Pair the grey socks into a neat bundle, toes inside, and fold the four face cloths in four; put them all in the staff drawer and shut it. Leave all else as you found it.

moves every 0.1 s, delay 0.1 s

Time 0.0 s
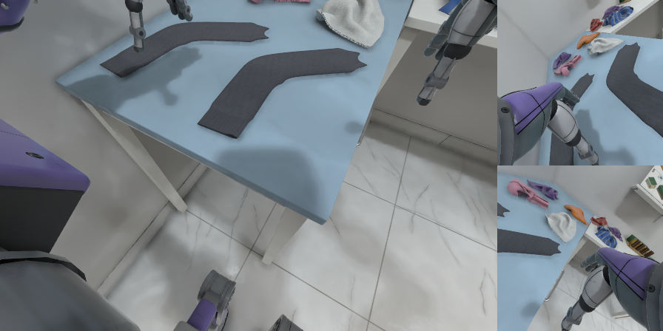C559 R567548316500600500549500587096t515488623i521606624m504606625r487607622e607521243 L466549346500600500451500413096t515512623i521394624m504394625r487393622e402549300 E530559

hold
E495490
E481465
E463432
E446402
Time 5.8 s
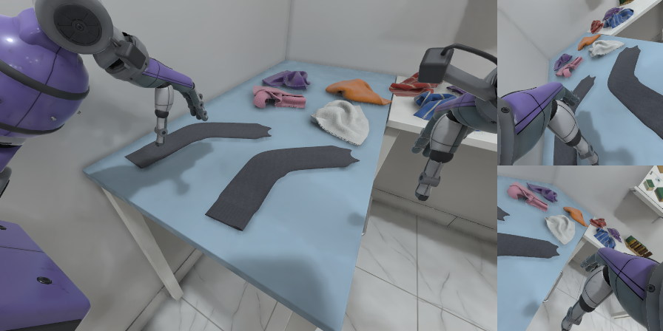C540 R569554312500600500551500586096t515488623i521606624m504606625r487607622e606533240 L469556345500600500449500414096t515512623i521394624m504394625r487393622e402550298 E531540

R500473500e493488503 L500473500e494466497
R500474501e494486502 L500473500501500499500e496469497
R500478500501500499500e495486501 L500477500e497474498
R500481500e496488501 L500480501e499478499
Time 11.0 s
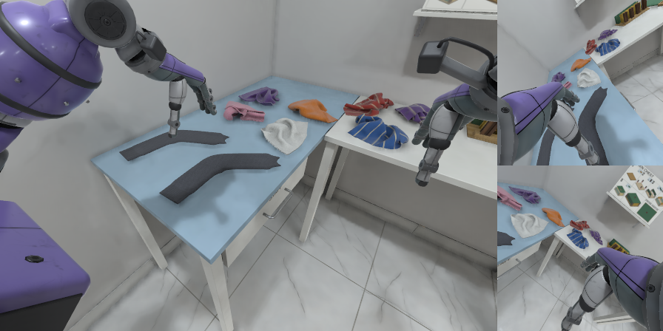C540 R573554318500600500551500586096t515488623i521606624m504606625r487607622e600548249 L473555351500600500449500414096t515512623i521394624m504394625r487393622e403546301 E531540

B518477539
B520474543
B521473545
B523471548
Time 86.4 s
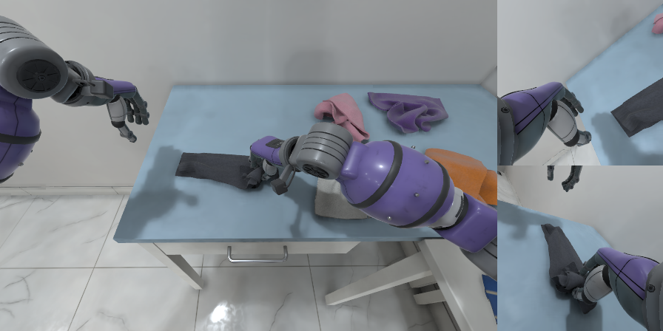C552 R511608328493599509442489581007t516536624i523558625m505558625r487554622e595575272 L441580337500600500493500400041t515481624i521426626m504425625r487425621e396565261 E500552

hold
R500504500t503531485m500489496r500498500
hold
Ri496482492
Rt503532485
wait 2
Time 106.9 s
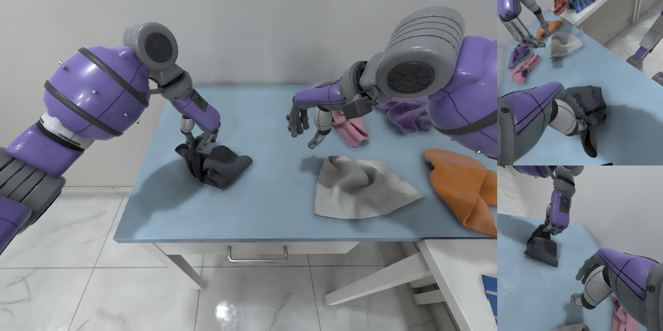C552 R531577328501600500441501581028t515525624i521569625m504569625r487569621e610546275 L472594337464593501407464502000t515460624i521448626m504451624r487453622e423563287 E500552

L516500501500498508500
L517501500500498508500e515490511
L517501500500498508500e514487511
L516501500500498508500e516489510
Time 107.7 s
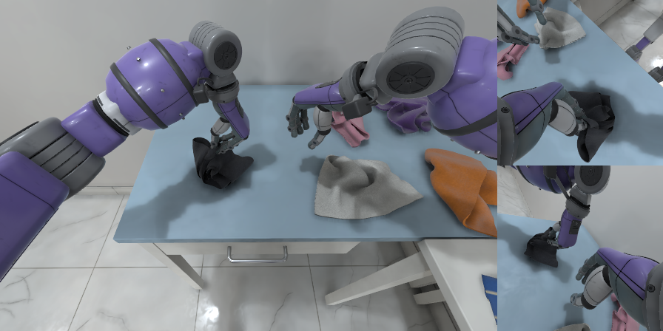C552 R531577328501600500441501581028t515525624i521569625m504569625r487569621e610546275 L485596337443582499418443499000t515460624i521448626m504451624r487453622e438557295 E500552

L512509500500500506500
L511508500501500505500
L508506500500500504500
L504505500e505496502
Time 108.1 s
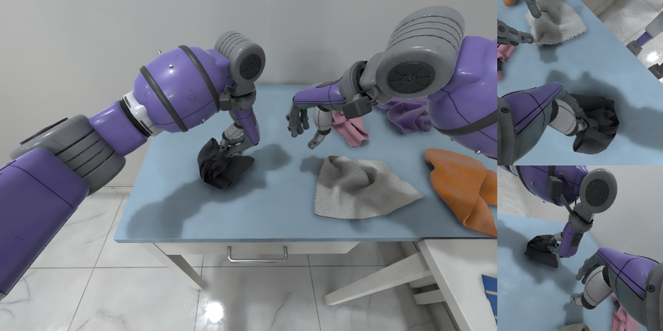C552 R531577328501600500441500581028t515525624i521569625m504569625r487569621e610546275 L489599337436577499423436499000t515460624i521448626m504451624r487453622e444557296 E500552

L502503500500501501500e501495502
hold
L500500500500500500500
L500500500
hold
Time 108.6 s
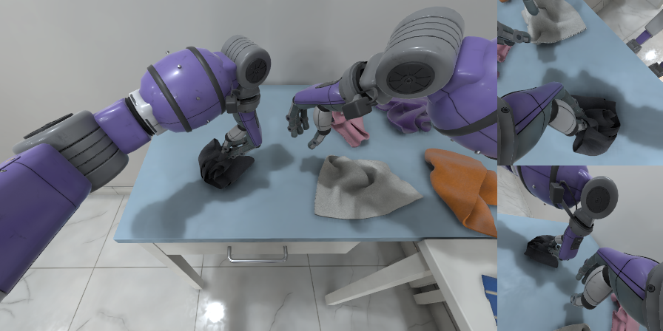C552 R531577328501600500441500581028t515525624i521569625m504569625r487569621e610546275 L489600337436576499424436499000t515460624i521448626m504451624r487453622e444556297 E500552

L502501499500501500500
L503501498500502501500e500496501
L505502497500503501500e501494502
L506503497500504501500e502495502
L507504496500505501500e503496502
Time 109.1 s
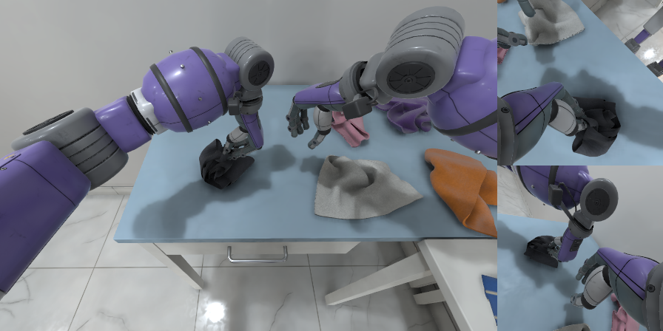C552 R531577328501600500441500581028t515525624i521569625m504569625r487569621e610547275 L491600336435576501424435502000t515460624i521448626m504451624r487453622e445554298 E500552

L507505495500505501500e503497502
L507506495500505501500e503497501
L507506495500505501500e503497501
L506506496500505500500
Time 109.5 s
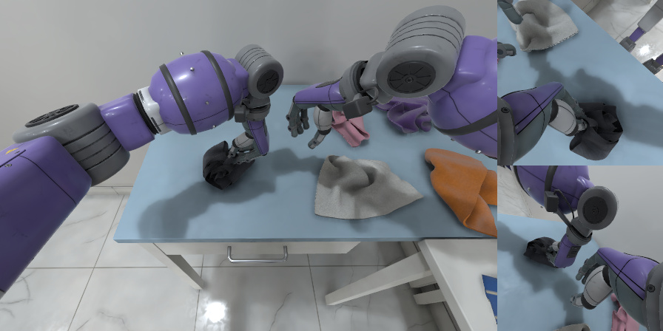C552 R531577328501600500441500581028t515525624i521569625m504569625r487569621e610546275 L494602334434575506426433507000t515460624i521448626m504451624r487453622e447553298 E500552

L505506497500504500500
L503505497500503500500
L502504498500502500500
hold
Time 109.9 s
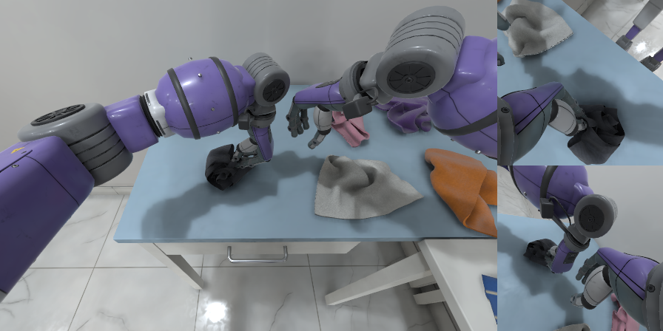C552 R531577328501600500441500581028t515525624i521569625m504569625r487569621e610546275 L496605333434574510426433511000t515460624i521448626m504451624r487453622e447554298 E500552

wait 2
Lt504470485i498520491m501506497
Lt502482492i499510496m501499499r500494501
Lt500501499i500491501m500488501r499485501
Lt500512500i500486500m500483501r499482500
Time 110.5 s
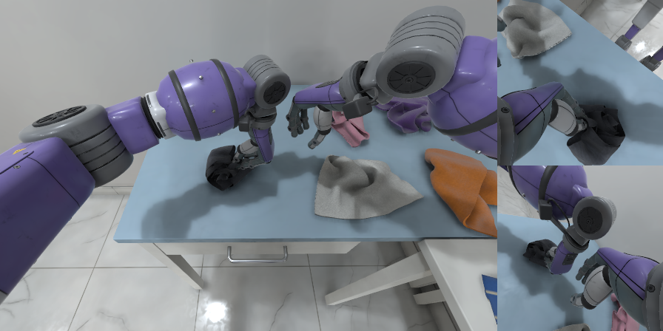C552 R531577328501600500441500581028t515525624i521569625m504569625r487569621e610546275 L496605333434574510427433512000t515460624i521447626m504448624r487447622e447554298 E500552

Lt500515501i500485499m500484501r501487499
Li500485499m500487501r501493499
Lt500505501i500488500m500491501r501497500
Li500490500m500493501
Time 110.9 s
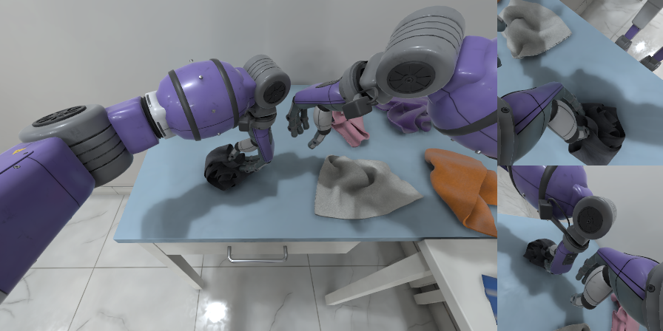C552 R531577328501600500441500581028t515525624i521569625m504569625r487569621e610546275 L496605333434574510426433512026t515474625i521434624m504433624r488433621e447554298 E500552

Lt500499500
Li500494501
Lt500495499i500494501r500501500
Lt501491498i500499501m500499500
Lt501486496i500503500m500502500
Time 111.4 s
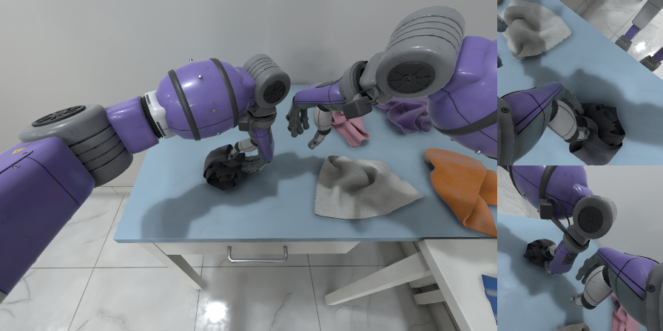C552 R531577328501600500441500581028t515525624i521569625m504569625r487569621e610546275 L496605333434574510426433512025t515471624i521430624m504431624r488433622e447554298 E500552

Lt501485496i500505500m500503500
Lt501491497i500503500
Lr500501500
L502499500t500501501i500499501r500502500
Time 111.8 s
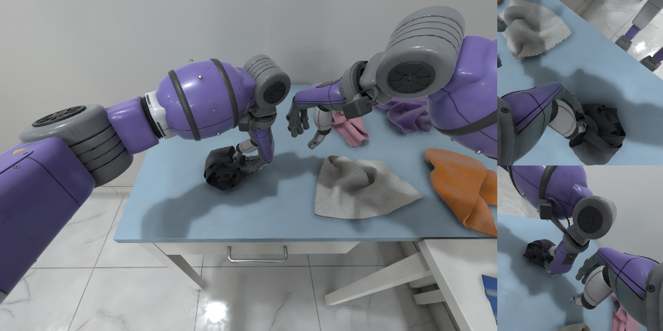C552 R531577328501600500441500581028t515525624i521569625m504569625r487569621e610546275 L496605333434575510426433512007t516457620i521435624m504435624r488434622e447554298 E500552

L506495499500500499500t499505502i500498501m500499501
L509489498500501498500t499506503i500497501
L510483498500501497500r500501500
L506476500500498494500t500503501
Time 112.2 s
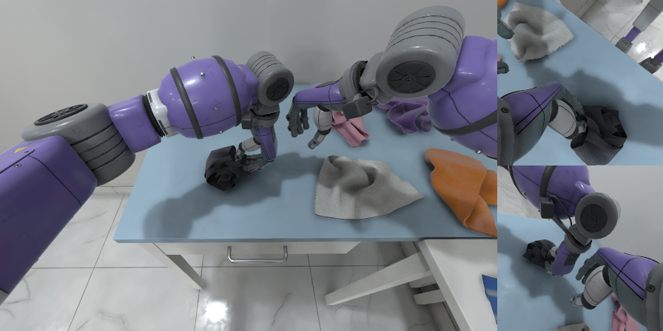C552 R531577328501600500441500581028t515525624i521569625m504569625r487569621e610546275 L499602333436576511425435512013t515462623i521433625m504434625r488436622e449552299 E500552

L499470502499494489500t500511502i500500501m500499501r500497500
L491468504498491487500t500510501
L490475503499492489500m500499500
L495488502
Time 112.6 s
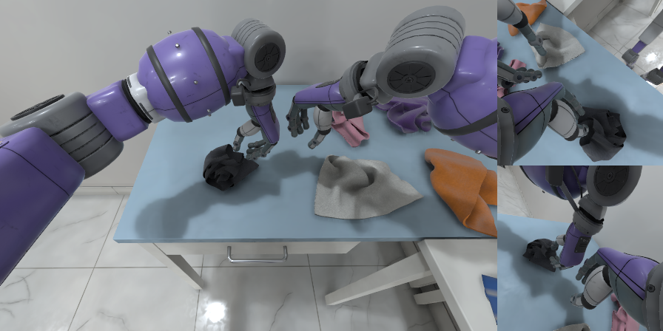C552 R531577328501600500441500581028t515525624i521569625m504569625r487569621e610546275 L498589333448585504415447505024t515472624i521433626m504433626r488434622e441550298 E500552

hold
hold
hold
hold
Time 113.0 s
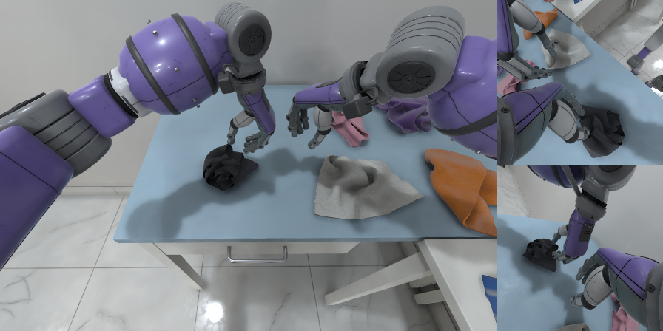C552 R531577328501600500441500581028t515525624i521569625m504569625r487569621e610546275 L498588334449586503414449504025t515473624i521433626m504433625r488433622e441549298 E500552

Lt500502500i500498500
Lt500514502i501482500m500491501r500496500
Lt499535499i501460494m500473499r499483501
Lt499551489i500451487m500450490r499463497
Lt499547482i499459484m500453486r500449487
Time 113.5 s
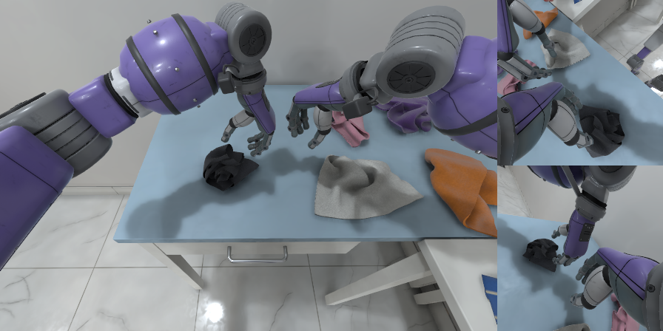C552 R531577328501600500441500581028t515525624i521569625m504569625r487569621e610546275 L498588334449586503414449504090t514506624i522396621m504405624r487415623e441549298 E500552

Lm500465484r501455482
Lt501514489i500488492
Lm500492495r500489493
hold
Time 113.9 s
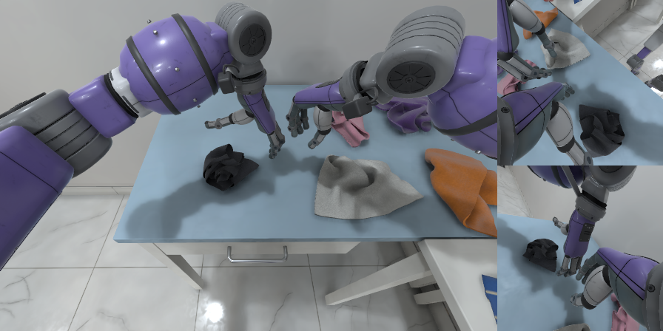C552 R531577328501600500441500581028t515525624i521569625m504569625r487569621e610546275 L498588334449586503414449504096t515536607i521371608m504371608r488370605e441549298 E500552

L499500500500501499500t500493506i500506506m500505505r500505505
L498500500499503498500t500488510i500512510m500511510r500511509
L497500500498505496500t500492507i500503502m500502501r500506505
L495501500498507494500t500502498i500504502m500501501
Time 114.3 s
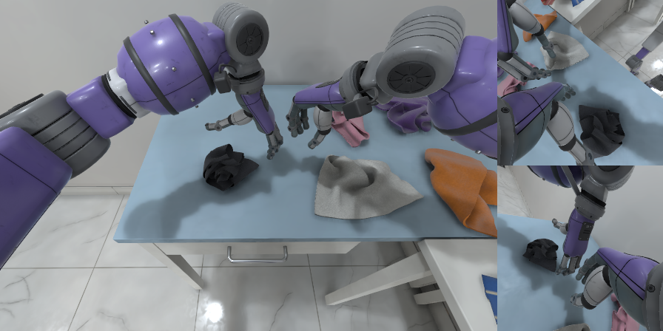C552 R531577328501600500441500581028t515525624i521569625m504569625r487569621e610546275 L497588334452588504413452508096t515527615i521379615m504377615r488378612e440550298 E500552

L493502500497509492500t500501499i500503502m500504503r500503502
L492502500496511490500m500505504
L492502501496512489500m500505504
L492501501496512489500t500498502
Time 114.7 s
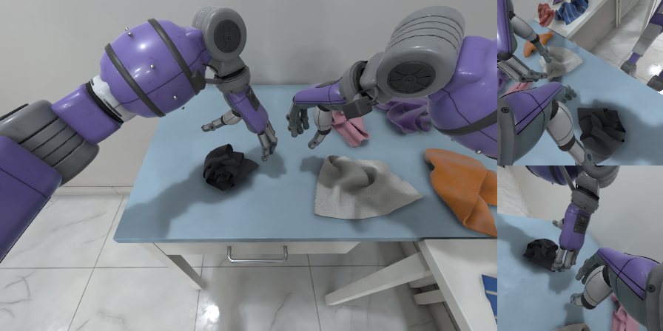C552 R531577328501600500441500581028t515525624i521569625m504569625r487569621e610546275 L495589334466594507409466524096t515528614i521382617m504380617r488381614e434553296 E500552

L491502501495512490500t500497502
L491502501495513490500i500503501m500503500
L492503501496513490500t500488505i500508503m500505501
L492502500496512489500t500499500i500499500m500500499
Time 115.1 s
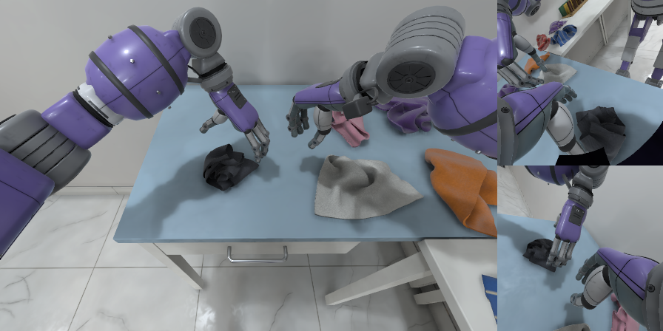C552 R531577328501600500441500581028t515525624i521569625m504569625r487569621e610546275 L492590334483598505412482543096t515523617i521385618m504384618r488381614e432555294 E500552

L492502501496512490500i500497499m500498500
L493502501496511491500
L494502501497509493500m500499500
L496502501498506495500t500501500
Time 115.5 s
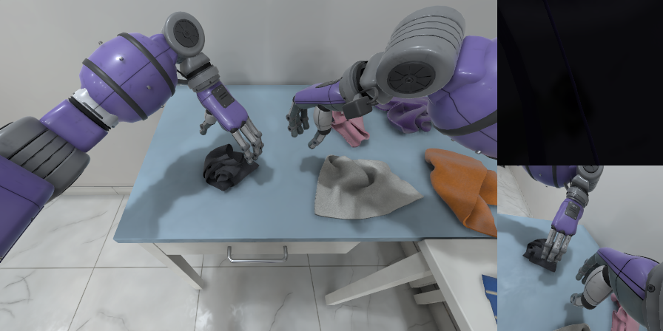C552 R531577328501600500441500581028t515525624i521569625m504569625r487569621e610546275 L489591334497600501418497558096t515524616i521382617m504382618r488381614e431557293 E500552

L497501500498504497500
hold
L500500500500500500500
hold
hold
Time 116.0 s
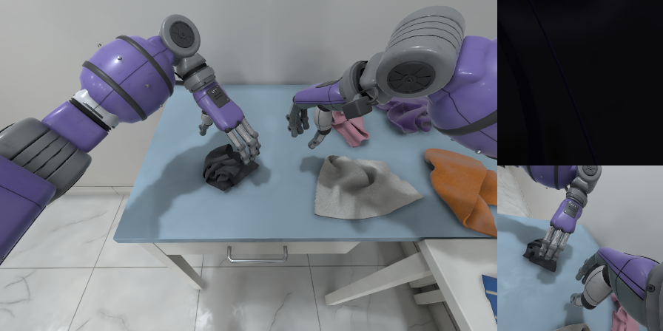C552 R531577328501600500441500581028t515525624i521569625m504569625r487569621e610546275 L488591334500600500420500561096t515524616i521382617m504382618r488381614e431557293 E500552

L500502500
L500505500
L500508500
L500511500
L500514500
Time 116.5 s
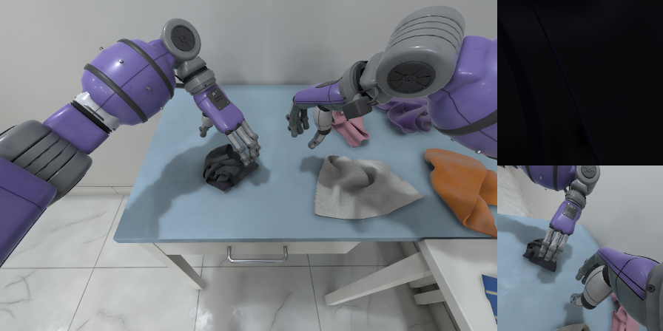C552 R531577328501600500441500581028t515525624i521569625m504569625r487569621e610546275 L488594334500600500420500560096t515524616i521382617m504382618r488381614e432558293 E500552

L500515500
L500515500
L500516500
L500516500
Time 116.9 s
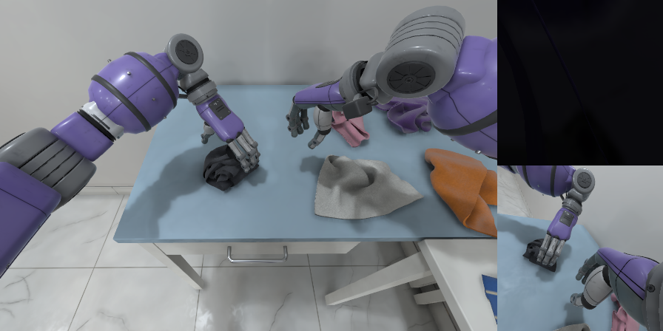C552 R531577328501600500441500581028t515525624i521569625m504569625r487569621e610546275 L488600334500600500420500561096t515524616i521382617m504382618r488381614e432561292 E500552

L499515501
L499514501
L500513500
L500509499
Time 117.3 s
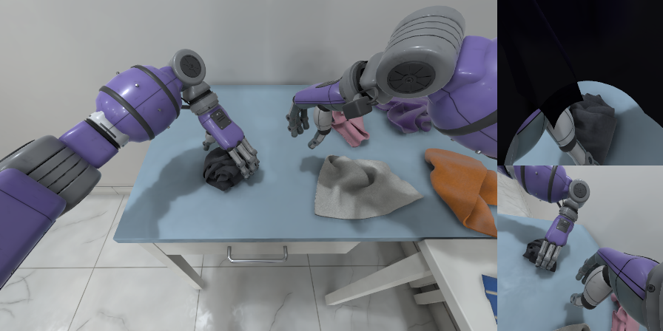C552 R531577328501600500441500581028t515525624i521569625m504569625r487569621e610546275 L488607334500600500420500561096t515524616i521382617m504382618r488381614e433564291 E500552

L500505500
L500503500
L500501500
hold
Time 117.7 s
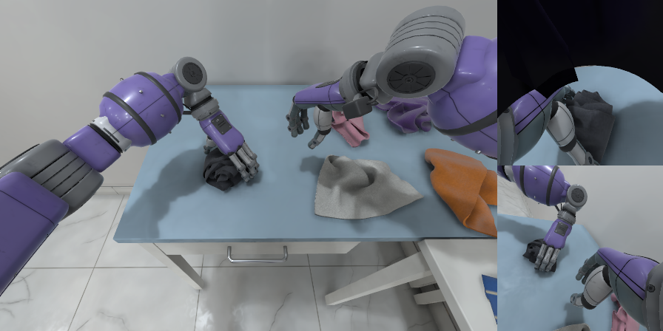C552 R531577328501600500441500581028t515525624i521569625m504569625r487569621e610546275 L488609334500600500420500561096t515524616i521382617m504382618r488381614e433564291 E500552

hold
Lt500494504i500506504m500506504r500505504
Lt500489507i500512507m500511507r500511507
Lt500489506i500513507m500512506r500512507
Lt500492504i500513505m500513504r500513504
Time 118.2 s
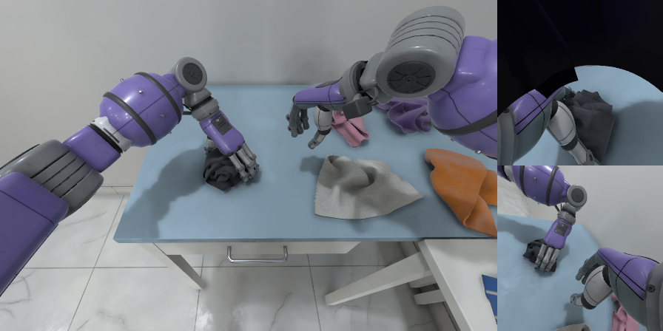C552 R531577328501600500441500581028t515525624i521569625m504569625r487569621e610546275 L488609334500600500420500561096t515517621i521390622m504389623r488388619e433564291 E500552

Lt500490502i500511502m500512501r500513501
Lt500488502i500509501m500511500r500512500
Li500510500m500512500r500512500
Lt500497500i500512500m500512500r500512500
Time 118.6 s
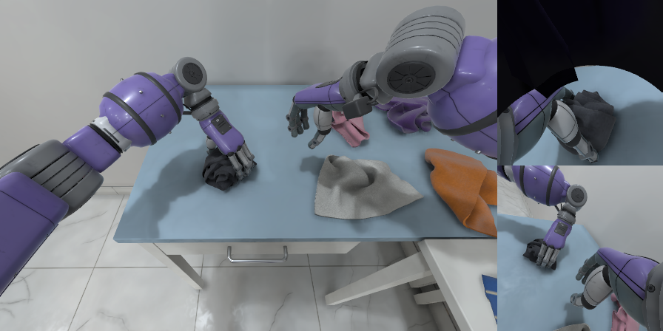C552 R531577328501600500441500581028t515525624i521569625m504569625r487569621e610546275 L488609334500600500420500561085t515504624i521404625m504404625r488404621e433564291 E500552

Li500512500m500512500r500512500
Lt500495500i500512500m500512500r500512500
Lt500489500i500505500m500505500r500505500
Lt500487500i500505500m500505500r500505500
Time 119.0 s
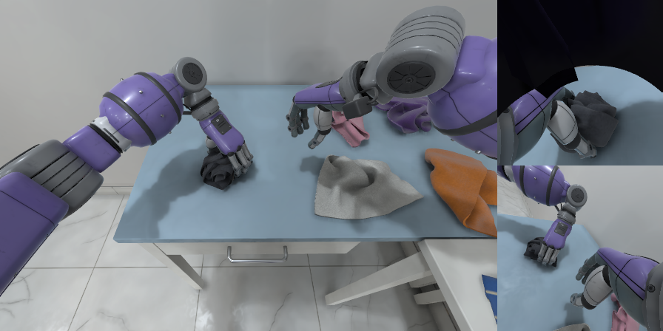C552 R531577328501600500441500581028t515525624i521569625m504569625r487569621e610546275 L488609334500600500420500560066t515500624i521419625m504419625r488419622e433564291 E500552

Lt500488500i500504500m500503500
Lt500498500i500501500m500501500r500504500
Lt501488499i500508499m500505499r500506500
Lt502476496i500515497m500509498r500506500
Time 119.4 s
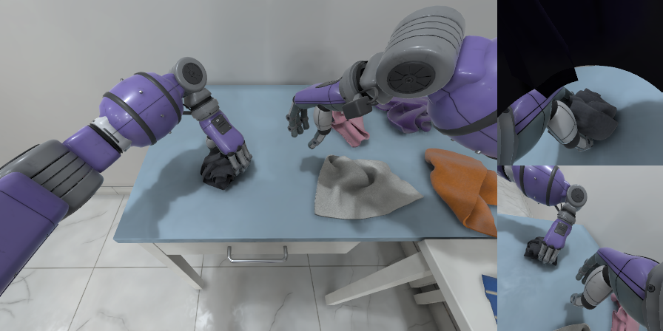C552 R531577328501600500441500581028t515525624i521569625m504569625r487569621e610546275 L488609334500600500420500561053t515490624i521422625m504422625r488423622e433564291 E500552

Lt502469494i500519496m500511498r500505500
Lt501479496m500510499r500507500
Lt500494499i500507500r500508500
Lt500501501i500505501r500508500
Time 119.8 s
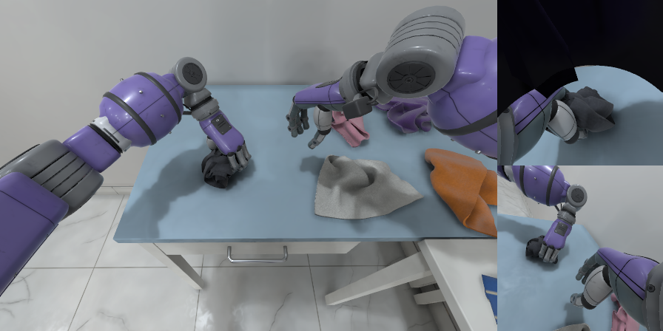C552 R531577328501600500441500581028t515525624i521569625m504569625r487569621e610546275 L488609334500600500420500561019t516468622i521435623m504433624r488431622e433564291 E500552

Lt500502501m500504501r500507500
Lt500502501i500503500r500505500
Li500503500r500504500
Lt499500500m500502500r500504500
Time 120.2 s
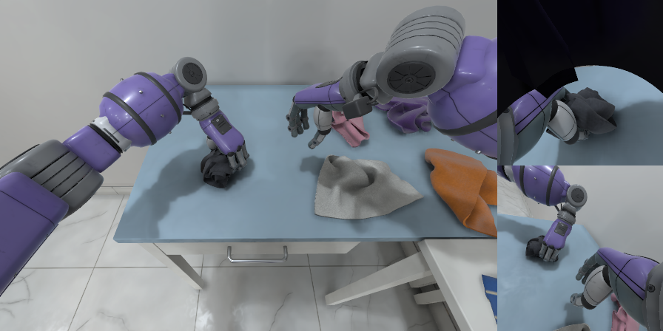C552 R531577328501600500441500581028t515525624i521569625m504569625r487569621e610546275 L488609334500600500420500560023t516474624i521436625m504436625r488439622e433564291 E500552

Lm500502500
Lt499499500
Lt500499500
Lr500502500
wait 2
L497500498500498500500
L493500496500495500500t500499500i500501500e486500495
